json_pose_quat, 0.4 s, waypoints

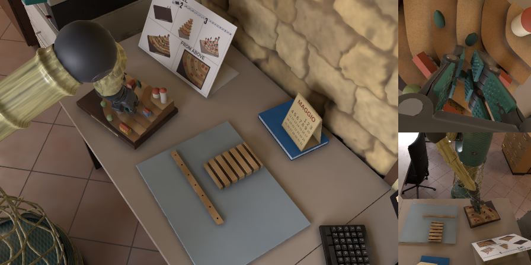R 701 52 85, 33 28 -90, 65 -76 0, 13. Base. Camera 427 -886 1217, 30 51 -81, 86 -51 0
{"arm": {"position": [0.701, 0.052, 0.085], "rotation": [0.078, -0.915, -0.337, -0.207], "gripper": 0.013}, "base": [0.000, 0.000, 0.000]}

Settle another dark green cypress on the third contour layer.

{"arm": {"rotation": [0.073, -0.917, -0.334, -0.205], "gripper": 0.024}}
